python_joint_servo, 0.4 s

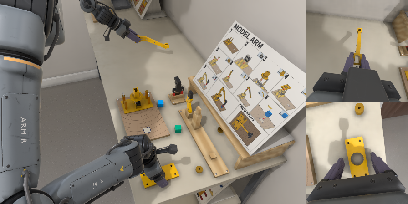R joints -24 51 -28 112 -15 -48 -115, 285 -302 26, 34 2 -94, 5 -100 0, 80. L joints 55 82 -122 114 27 -25 75, 394 398 147, 74 -9 -67, -12 -99 0, 22. Torso joints 562. Base. Camera 140 -680 793, 21 67 -71, 95 -30 1
right.servo_j([-0.413, 0.896, -0.495, 1.956, -0.262, -0.830, -2.011])
right.gripper.move(0.080)
left.servo_j([0.959, 1.425, -2.127, 1.998, 0.480, -0.435, 1.315])
left.gripper.move(0.022)
torso.move(0.562)
base.move(0.000, 0.000, 0.000)

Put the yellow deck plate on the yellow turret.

right.servo_j([-0.393, 0.877, -0.512, 1.921, -0.248, -0.818, -2.033])
left.servo_j([0.959, 1.426, -2.127, 1.997, 0.482, -0.434, 1.314])
left.gripper.move(0.000)
